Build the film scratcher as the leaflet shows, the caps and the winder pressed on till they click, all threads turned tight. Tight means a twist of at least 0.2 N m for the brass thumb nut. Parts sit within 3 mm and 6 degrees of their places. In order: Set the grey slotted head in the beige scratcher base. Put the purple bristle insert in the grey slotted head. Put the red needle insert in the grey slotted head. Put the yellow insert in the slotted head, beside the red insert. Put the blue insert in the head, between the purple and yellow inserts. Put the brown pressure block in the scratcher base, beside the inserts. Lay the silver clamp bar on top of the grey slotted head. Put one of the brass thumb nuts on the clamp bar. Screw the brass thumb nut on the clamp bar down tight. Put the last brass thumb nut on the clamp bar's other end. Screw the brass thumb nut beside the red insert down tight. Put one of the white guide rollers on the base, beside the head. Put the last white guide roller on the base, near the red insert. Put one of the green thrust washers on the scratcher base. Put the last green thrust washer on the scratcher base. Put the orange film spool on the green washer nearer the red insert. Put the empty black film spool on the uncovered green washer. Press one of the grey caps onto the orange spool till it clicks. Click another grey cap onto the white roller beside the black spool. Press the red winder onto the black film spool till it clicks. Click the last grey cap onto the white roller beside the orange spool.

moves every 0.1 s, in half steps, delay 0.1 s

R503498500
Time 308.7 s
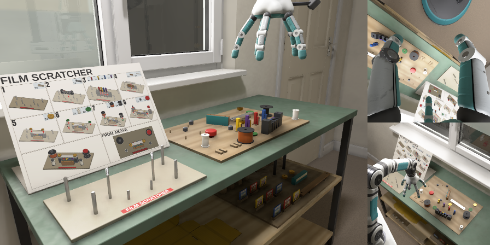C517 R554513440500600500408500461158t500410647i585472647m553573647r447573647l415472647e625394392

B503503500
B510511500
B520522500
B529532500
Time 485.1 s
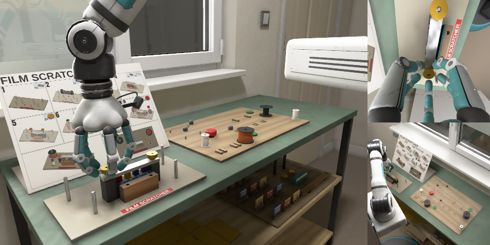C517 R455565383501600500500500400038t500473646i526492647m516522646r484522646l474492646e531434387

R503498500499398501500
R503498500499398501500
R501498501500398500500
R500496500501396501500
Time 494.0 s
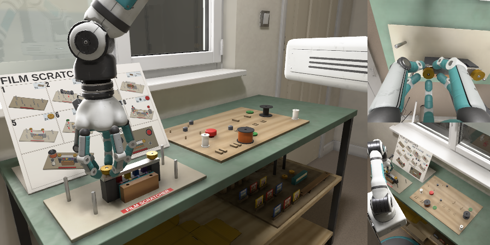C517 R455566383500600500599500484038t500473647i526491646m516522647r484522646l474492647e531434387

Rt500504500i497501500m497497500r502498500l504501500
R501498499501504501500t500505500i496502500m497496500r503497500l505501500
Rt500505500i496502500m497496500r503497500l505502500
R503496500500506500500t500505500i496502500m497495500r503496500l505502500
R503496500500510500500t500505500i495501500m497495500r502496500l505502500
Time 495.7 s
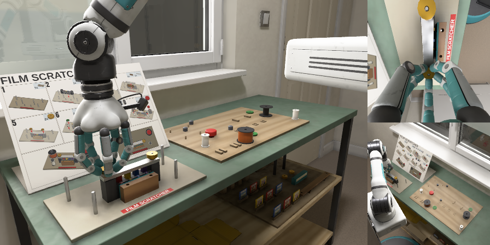C517 R455566383500600500466500406021t500482647i517494646m511515647r489515646l483494646e531434387

R501498499500604500500
R501498499500602500500
R500498500500602500500m488482488r509484490l519507489
R500498500501602501500
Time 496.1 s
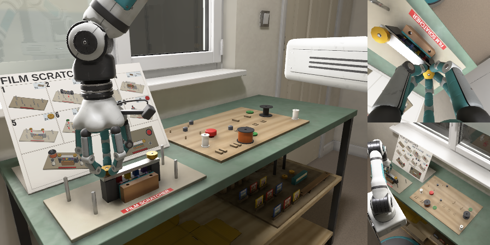C517 R455566383501600500410501456021t500482647i517494646m511515647r489515646l483494646e531434387

R501498501501604501500
R503498500499604501500
R500498500499602501500
R500498500500602500500
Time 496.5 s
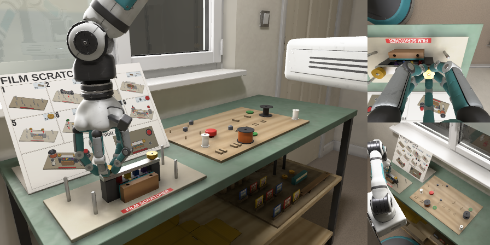C517 R455566383500600500405500532021t500482647i517493646m511515647r489515646l482494647e531434387

R500498500500602500500
R501498501500604500500i484508490m487483487l519508488
R501498501500604500500
R501498501501602501500
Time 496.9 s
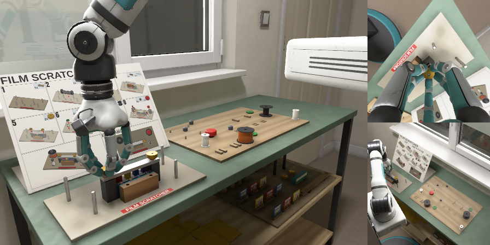C517 R455566383500600500455501589021t500482647i517494646m511515647r489515646l482494647e531434387

R503498500501602501500
R503498500500602500500
R501498501500602500500
R501498501500604500500
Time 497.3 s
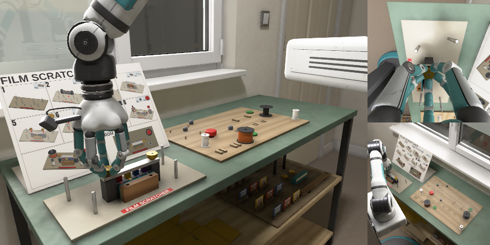C517 R455566383500600500529500596021t500482647i517494646m511515647r489515646l482495647e531434387

R503498500501604501500
R503498500501602501500
R503498500500592500500
R503498500500556500500
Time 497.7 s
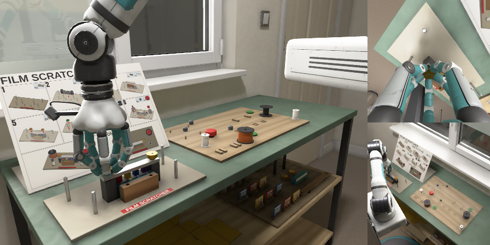C517 R455566383500600500588500548021t500482647i517494646m511515647r489515646l482495647e531434387

Ri484508490m488482487r509483489
R503498500500502500500
hold
Rt500510494i489506493m491487492r506488493l514505492
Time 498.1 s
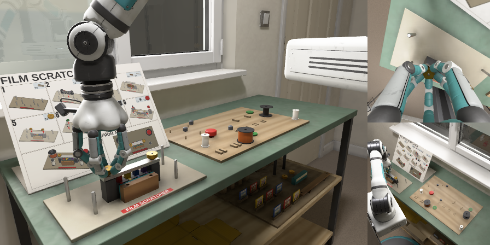C517 R455566383500600500597500525021t500482647i517494646m511515647r489515646l482495647e531434387

R503498500500498500500t500503498i497502498m497496498r502496498l504502498
R503498500500496500500t500499500i501500500m500501500r500501500l499500500
R503498500500496500500
R503498500500494500500m500501500r500501500
R503498500500490500500t500499500i501500500m501500500r499501500l499500500
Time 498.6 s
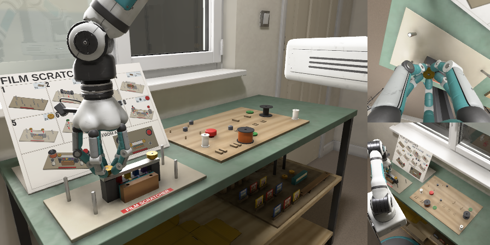C517 R455566383500600500596500527024t500480647i519493646m512516647r488517646l481494647e531434387

R503498500500480500500t500497499i503499499m502502499r498502499l497499499
R503498500500446500500t500492499i507498500m505506499r496506500l493498499
R503498500499414501500m504505499r496505500
R500498500499400501500t500496500i504499501r498503501l496499500
